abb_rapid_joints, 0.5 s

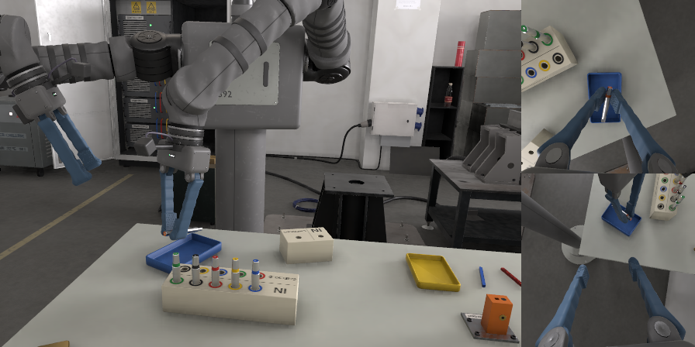R joints 60 76 -52 113 -104 106 -91, 424 -323 165, -3 44 -90, 100 7 0, 82. L joints 119 -17 -135 84 -62 45 13, 487 -159 62, 11 -13 -98, -76 -65 0, 10. Camera 1208 -94 378, -95 12 -28, 12 99 2
T_ROB_R: MoveAbsJ [59.8,76.4,-51.5,113.4,-103.9,105.8,-91.2], vmax, fine, tool0;
T_ROB_R: g_MoveTo 82.0;
T_ROB_L: MoveAbsJ [118.8,-16.5,-134.9,84.4,-62.1,45.2,13.3], vmax, fine, tool0;
T_ROB_L: g_MoveTo 10.3;

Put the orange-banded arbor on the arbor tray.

T_ROB_L: MoveAbsJ [115.2,-16.4,-134.9,83.5,-66.6,45.0,15.8], vmax, fine, tool0;
T_ROB_L: g_MoveTo 0.0;
